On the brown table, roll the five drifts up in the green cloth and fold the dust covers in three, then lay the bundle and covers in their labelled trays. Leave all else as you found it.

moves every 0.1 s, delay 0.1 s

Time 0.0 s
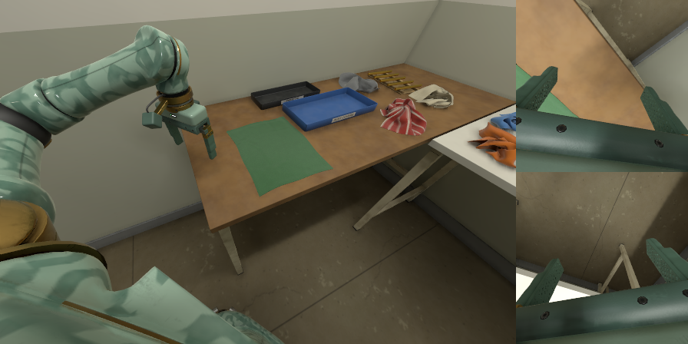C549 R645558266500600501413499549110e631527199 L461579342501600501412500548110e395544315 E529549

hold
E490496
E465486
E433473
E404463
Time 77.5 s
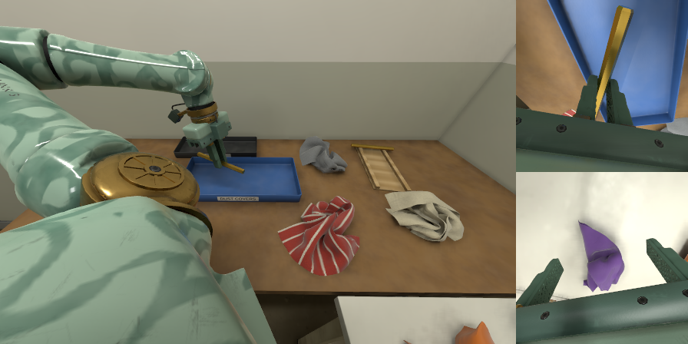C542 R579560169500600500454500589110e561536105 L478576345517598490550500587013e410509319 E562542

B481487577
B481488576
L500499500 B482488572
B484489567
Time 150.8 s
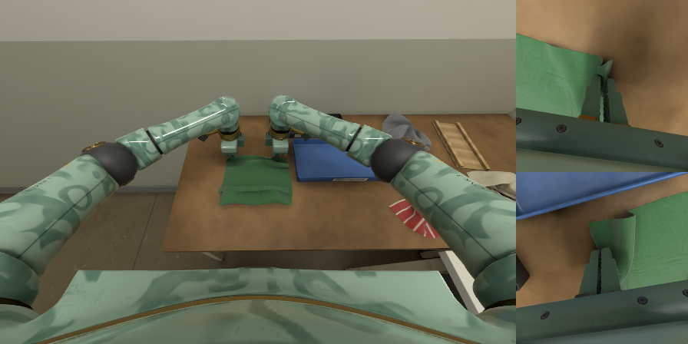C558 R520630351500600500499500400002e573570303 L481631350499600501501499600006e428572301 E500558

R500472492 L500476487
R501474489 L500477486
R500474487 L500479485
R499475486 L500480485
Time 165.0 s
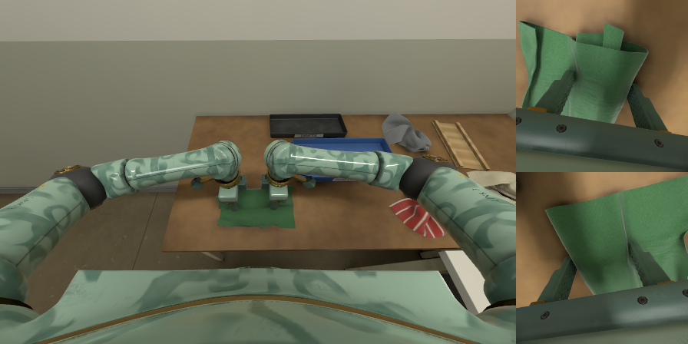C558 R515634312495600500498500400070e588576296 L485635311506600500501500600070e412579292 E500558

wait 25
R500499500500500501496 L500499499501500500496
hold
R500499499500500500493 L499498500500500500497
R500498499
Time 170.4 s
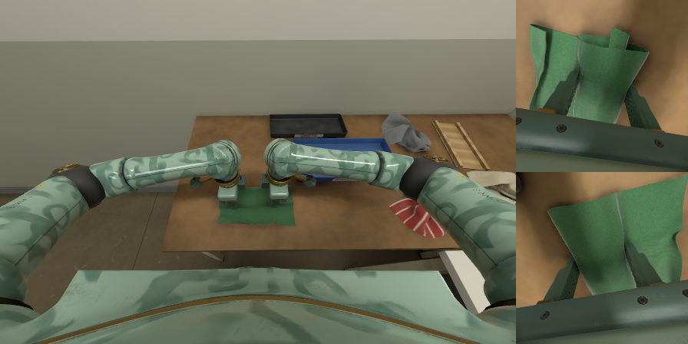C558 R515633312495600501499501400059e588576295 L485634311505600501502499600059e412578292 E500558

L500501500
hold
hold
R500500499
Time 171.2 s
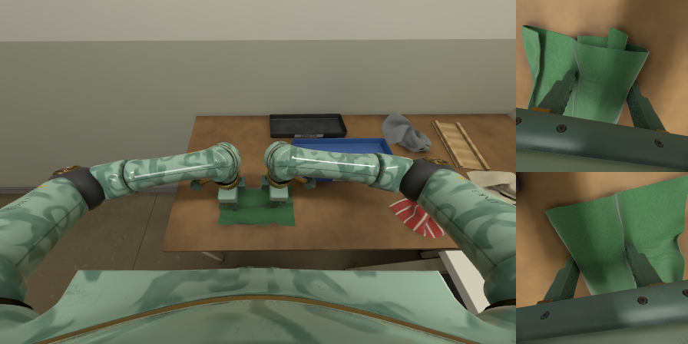C558 R515634312495600503499503400059e588577295 L485635311505600502502498600066e411579291 E500558

R500500496 L500501497
R500500496500500500520 L500500497500500500507
R500500496 L500500496
R500499497500500500506 L500500496500500500506
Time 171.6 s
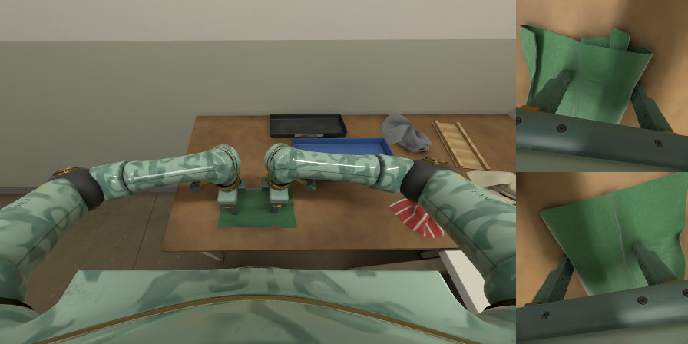C558 R515634310495600503499503400079e589577295 L485635309505600502502498600079e411579291 E500558

R500499496 L500501496
L500501497
hold
hold
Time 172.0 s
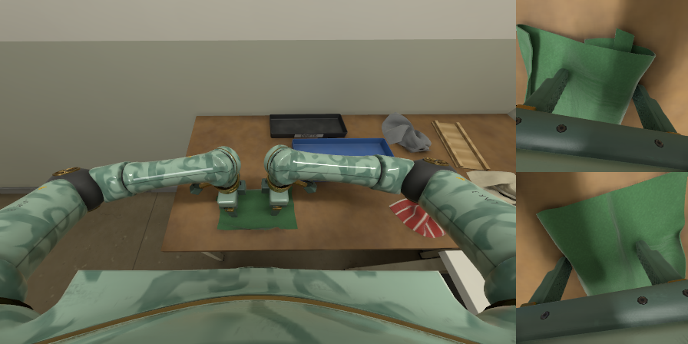C558 R515634309495600503499503400085e589577295 L485635308505600502502498600085e411579291 E500558

hold
R500500500499500500497 L500500501499500500500
R500500500498500500490 L500499502498499501491
R499499502498500500500 L500499503
R500499504499500500493 L500499504500500500492
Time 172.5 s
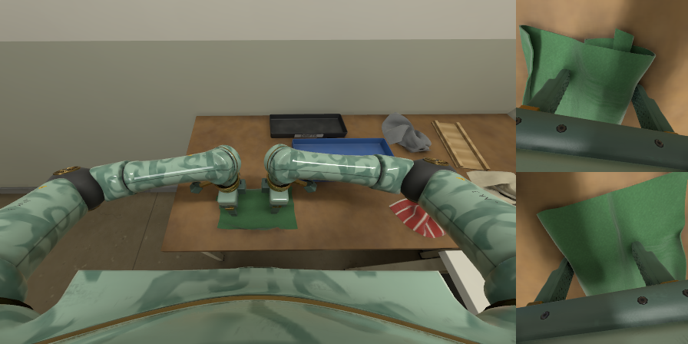C558 R515634309495600501499501400075e589577295 L485635309505600500501500600076e412579291 E500558

R500500504 L500499504
R500501503500500500492 L500500504500500500492
R500500503 L500500504
R500500503 L500500504
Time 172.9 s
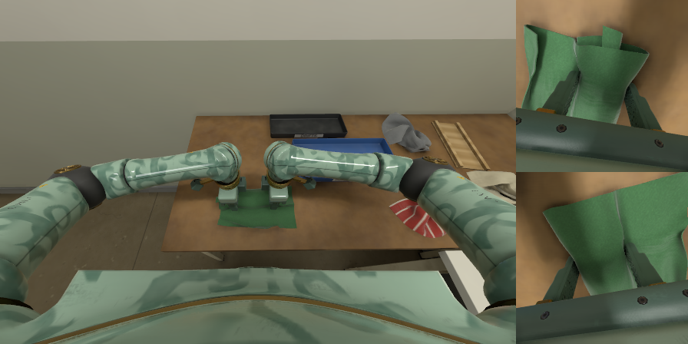C558 R515634311495600500499500400061e588576295 L485635310505600500501500600060e412578292 E500558

hold
R500500501
R500500500500500500493 L500500500501500500493
R500500500
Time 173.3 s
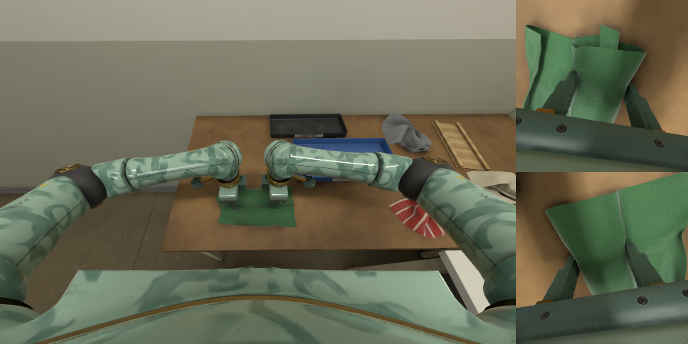C558 R515634312495600500499500400061e588576295 L485635311505600500501500600060e412578292 E500558

hold
hold
R500501500501500500492 L500500499500500500492
hold
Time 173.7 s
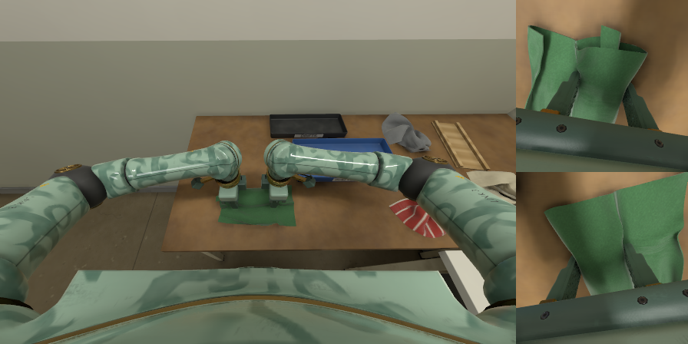C558 R515634312495600499499499400055e588576295 L485635312505600500501499600055e412578292 E500558

L500501499
hold
R500502500500501500490 L500501499500501500490
R500502500501501500490 L500501499500501500490
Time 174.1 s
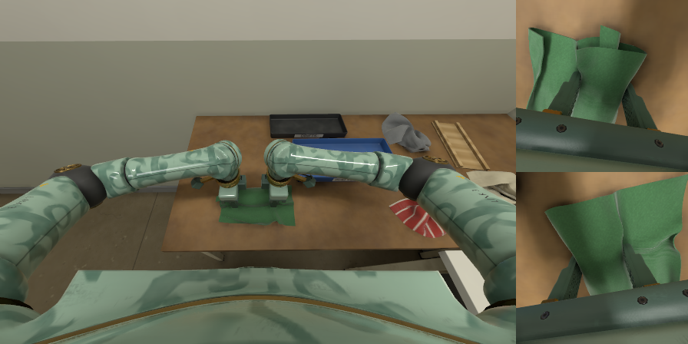C558 R515634312495600500499500400052e588576295 L485635312505600500500500600052e412578292 E500558

R500500500501500500490 L500500500500500500490
R500499500500500500490 L500500500500500500490
R500500501500500500497 L500500499500500500497
R500500500
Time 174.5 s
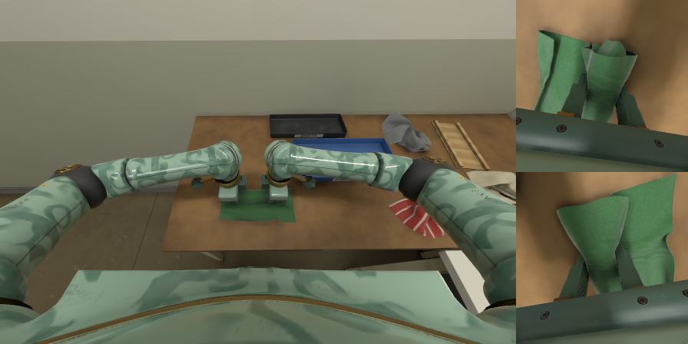C558 R515634312495600500499500400033e588576295 L485635312504600500501500600034e412578292 E500558

hold
hold
hold
hold
R500500500500500500493 L500499500500501500493
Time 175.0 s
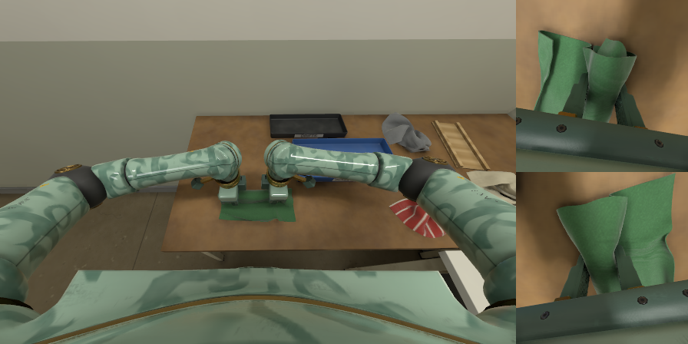C558 R515634312494600500499500400032e588576295 L485635311505600500500500600033e412578292 E500558

hold
hold
hold
R500499500501501500490 L500500499500500500490
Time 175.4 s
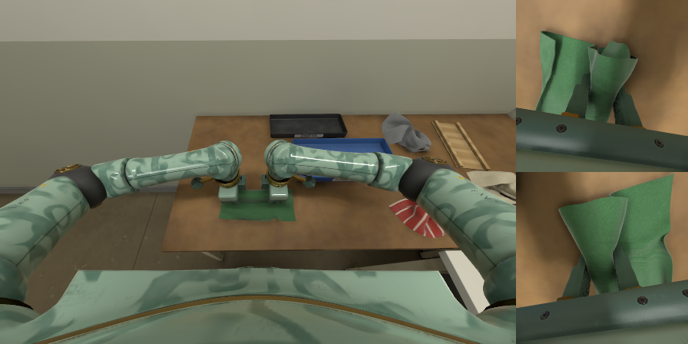C558 R515634312494600499500499400029e588576295 L485635312505600500501500600029e412578292 E500558

R501499500501501500490 L501500499500500500490
R500500501500500500490 L500500499500501500490
L500500499
hold
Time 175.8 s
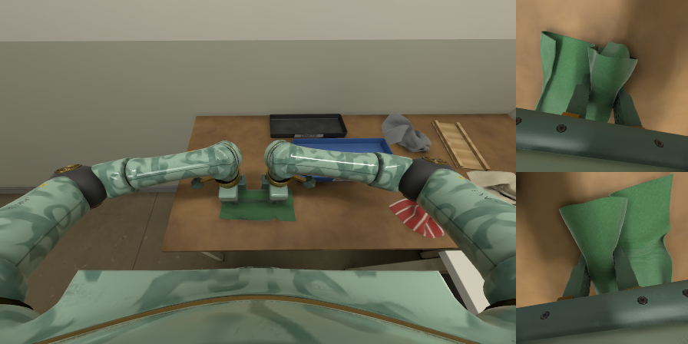C558 R515634312495600499500499400028e588576295 L485635312505600500500499600028e412578292 E500558

R500499501501501500500
hold
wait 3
R500497501 L500497499
R500493501 L500493499
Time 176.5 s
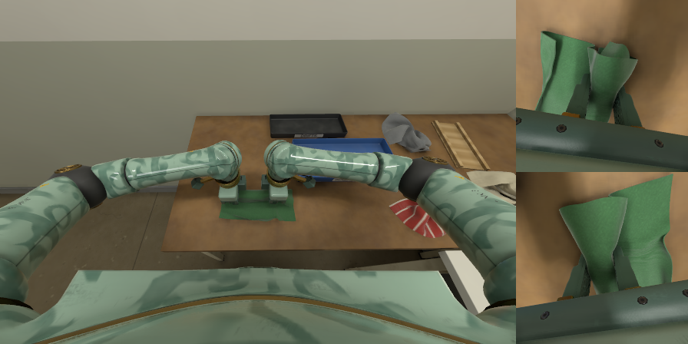C558 R515634312495600500499500400028e588576295 L485635312505600501500499600028e412578292 E500558

R500487501 L500487499
R500481501 L500481499500501499500
R500478502504501499500 L501478500503501499500
R500477503507501499500 L501477500506501499500
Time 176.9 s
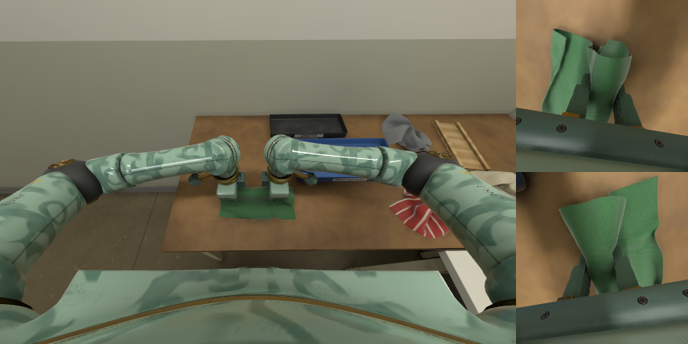C558 R515629312495600501499501400028e588574297 L485629312505600501501499600028e411576293 E500558

R500476503510500500500 L501476500509501500500
R500476504512500500500 L501476501511501500500
R500477504512501500500 L501477501511501500500
R500479503511501500500 L500479501510501500500
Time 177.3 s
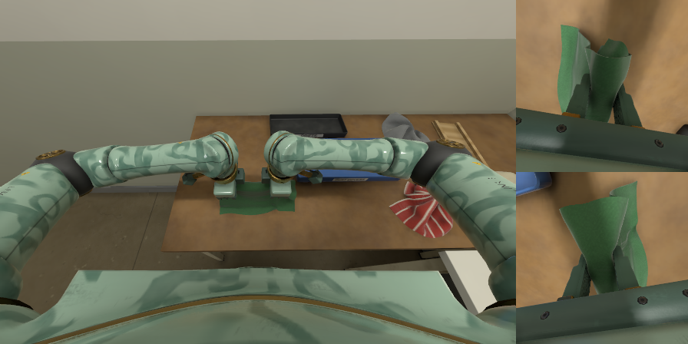C558 R515619313495599515500515401028e589568299 L485620313505599516500484599028e410571295 E500558

R500483503509500500500 L500484500507501500500
R500489502506501500500 L501489499504501500500
R500493502503501500500 L501493499502501500500
hold
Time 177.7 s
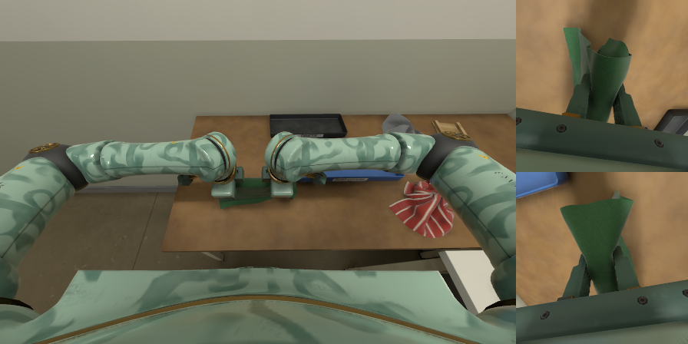C558 R515614313496597525499525403028e590565301 L485615313505597525500474597028e409568297 E500558

hold
hold
hold
hold
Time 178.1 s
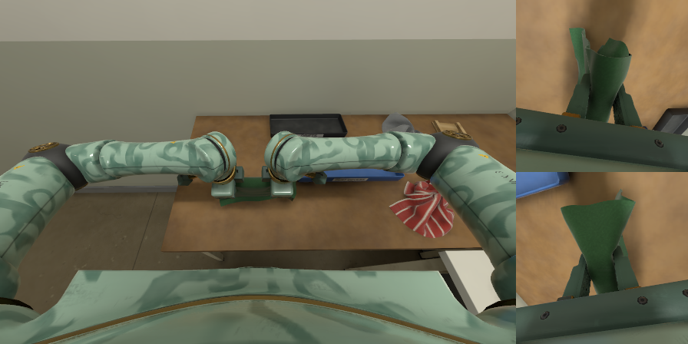C558 R515614313496597525499525403028e590565301 L485614313505596526500474597028e409568297 E500558

hold
hold
hold
hold
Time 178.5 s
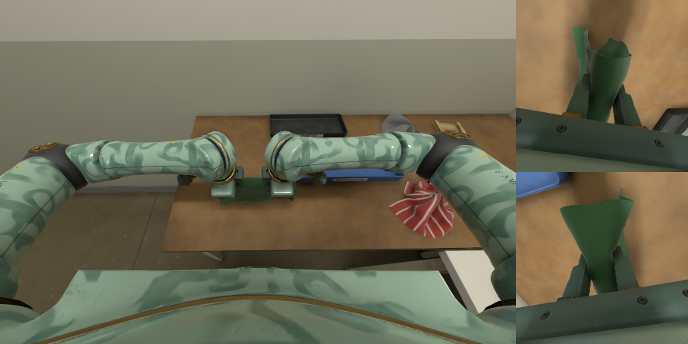C558 R515614313496597525499525403028e590565301 L485614313505596526500474597028e409568297 E500558

hold
hold
hold
hold
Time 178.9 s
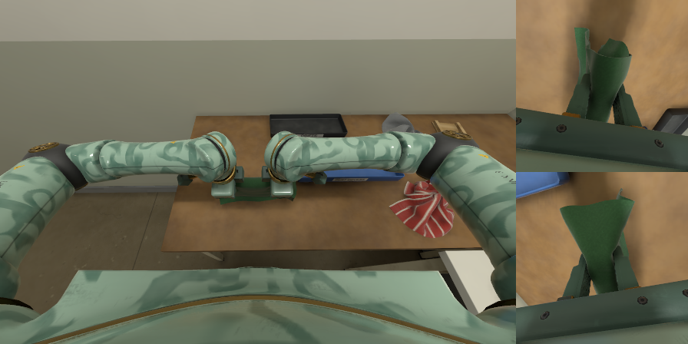C558 R515614313496597525499525403028e590565301 L485614313505596526500474597028e409568297 E500558

hold
hold
hold
hold
hold
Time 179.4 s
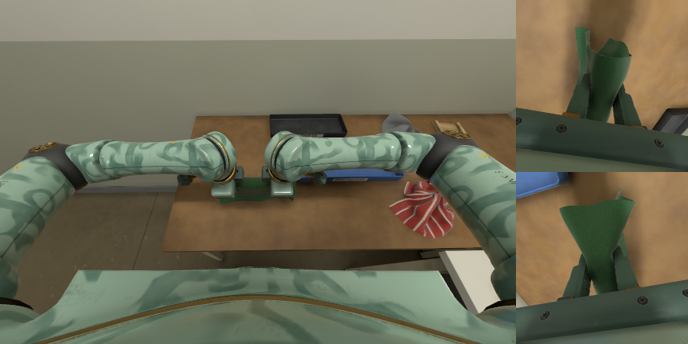C558 R515614313496597525500525403028e590565301 L485614313506596526500474597028e409568297 E500558

hold
B500497500
B500490500
B500481500
B500471500
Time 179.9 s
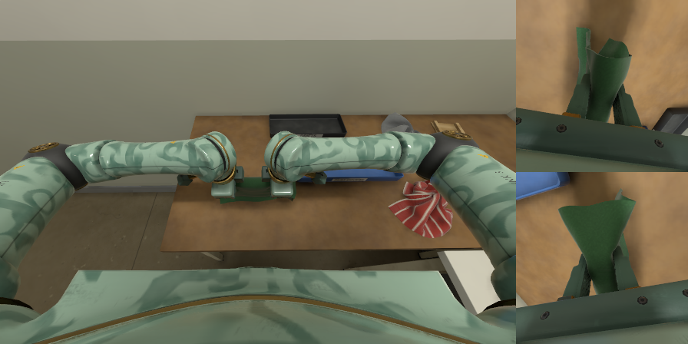C558 R515614313496597525500525403028e590565301 L485614313506596526500474597028e410568297 E500558

L502498498 B500462500
B500455500
B500451500
B500447500
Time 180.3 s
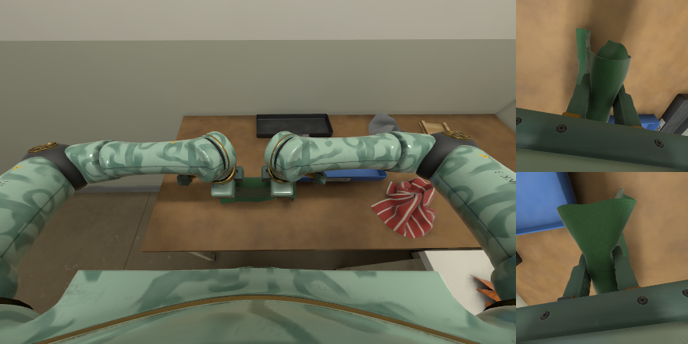C558 R515614313496597525500525403027e590565301 L485614313506596526500474597027e409568297 E500558

B500444500
B500443500
B500444500
B500447500
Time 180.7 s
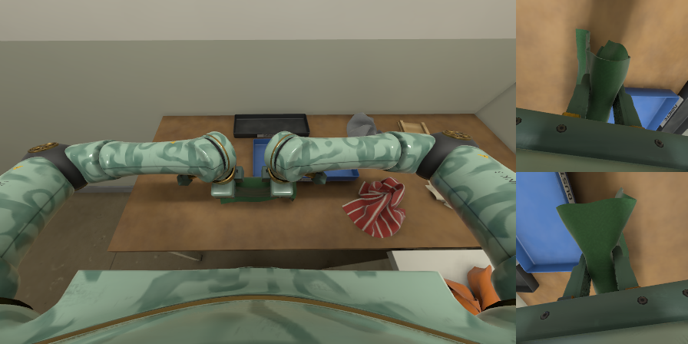C558 R515614313495597525499525403027e589565301 L485614313506596526500474597027e409568297 E500558

B499453500
B499459500
B500467500
B500475500
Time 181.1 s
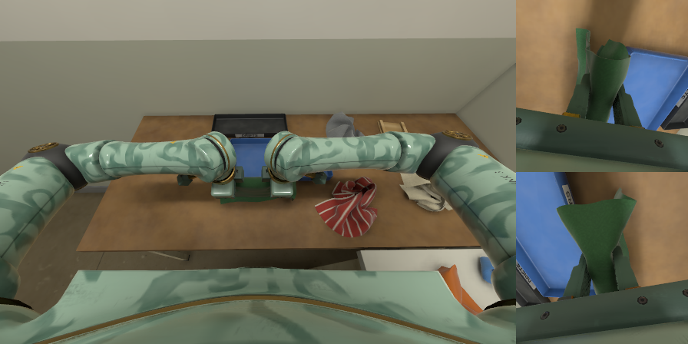C558 R515614313495597525500525403027e589565301 L485614313505596526500474597027e409568297 E500558

B500484500
hold
hold
hold
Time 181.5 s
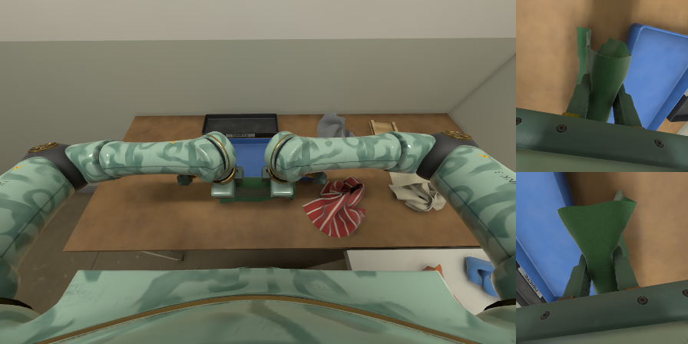C558 R515614313495597525500525403027e589565301 L485614313505596526500474597027e409568297 E500558

hold
hold
hold
hold
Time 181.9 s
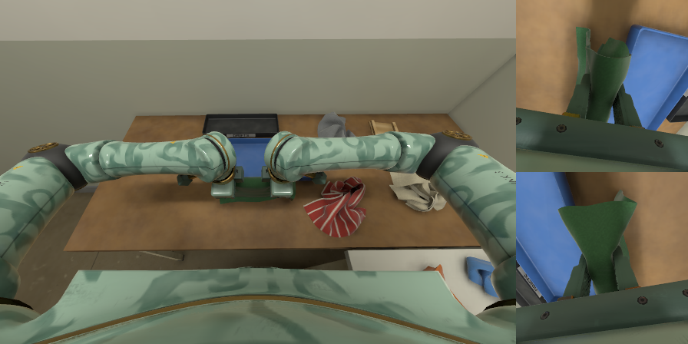C558 R515614313495597525500525403027e589565301 L485614313506596526500474597027e409568297 E500558

R500499499500500500500 L500499499500500500500
hold
hold
R500498500
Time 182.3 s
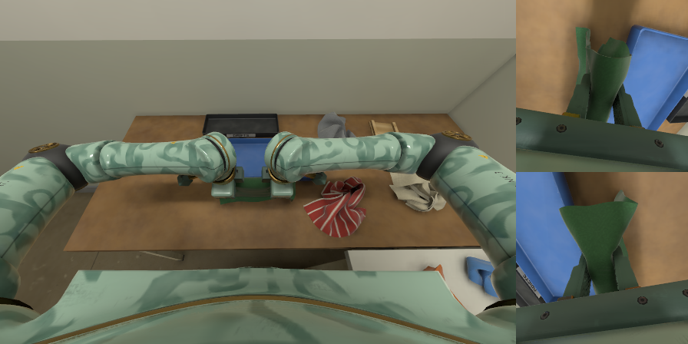C558 R515614313495597525500525403027e590565301 L485615313505597526500474597027e409568297 E500558

hold
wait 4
R500500499 L500500498
R500503498501500500500 L500503498501501500500
R500507497502500500500 L500507497502501500500
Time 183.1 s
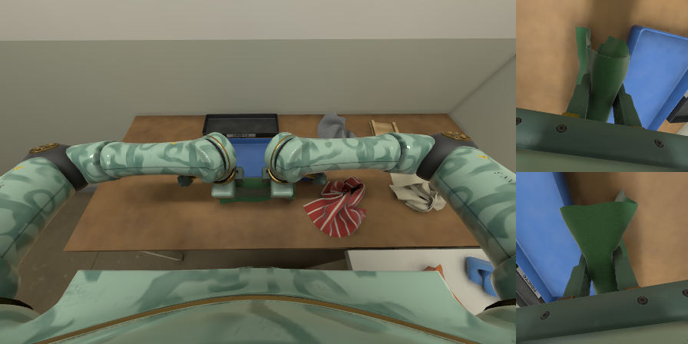C558 R515615313495597525500525403027e590565301 L485615313506596526499474597027e409568297 E500558

R500509496503500500500 L500510495502500500500
R500511494503500500500 L500510494503500500500
R500510493503500500500 L500510493503501500500
R500509491 L500510491
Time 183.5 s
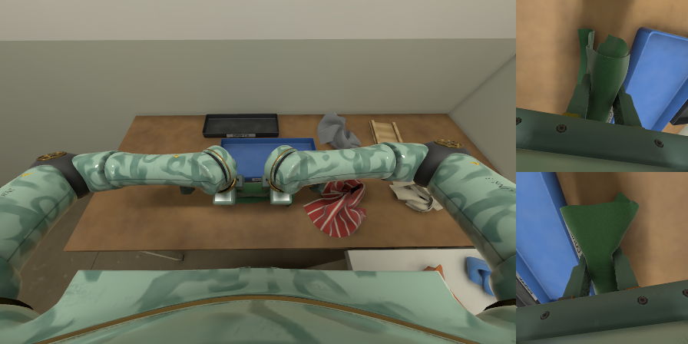C558 R515620311496596529500529404027e590569299 L485620311506595530499470595027e409572295 E500558

R500509489499500500500 L500509488499500500500
R500508488 L499508487498500500500
R500508487498500500500 L500508486498501500500
R500507486 L500507486498501500500
